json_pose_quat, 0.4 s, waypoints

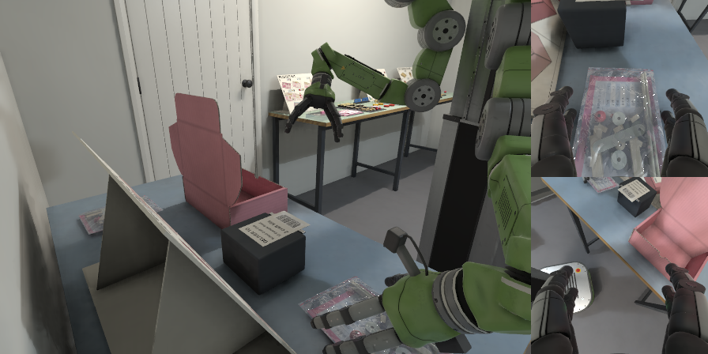R 347 -132 976, 30 56 -77, 95 -25 18, 126, tips 18 -74 147, 18 74 147, -18 74 147, -18 -74 147. L 424 387 826, 26 -65 -71, -93 -38 0, 126, tips 18 74 147, 18 -74 147, -18 -74 147, -18 74 147. Base. Camera 609 695 1169, -13 -92 -36, -99 15 -2
{"right": {"position": [0.347, -0.132, 0.976], "rotation": [0.131, -0.726, -0.598, -0.313], "gripper": 0.126, "thumb": [0.018, -0.074, 0.147], "index": [0.018, 0.074, 0.147], "middle": [-0.018, 0.074, 0.147], "ring": [-0.018, -0.074, 0.147]}, "left": {"position": [0.424, 0.387, 0.826], "rotation": [0.213, 0.768, -0.515, 0.315], "gripper": 0.126, "thumb": [0.018, 0.074, 0.147], "index": [0.018, -0.074, 0.147], "middle": [-0.018, -0.074, 0.147], "ring": [-0.018, 0.074, 0.147]}, "base": [0.000, 0.000, 0.000]}

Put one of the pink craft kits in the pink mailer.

{"right": {"position": [0.347, -0.131, 0.976]}, "left": {"position": [0.424, 0.386, 0.827], "rotation": [0.217, 0.766, -0.517, 0.314]}}
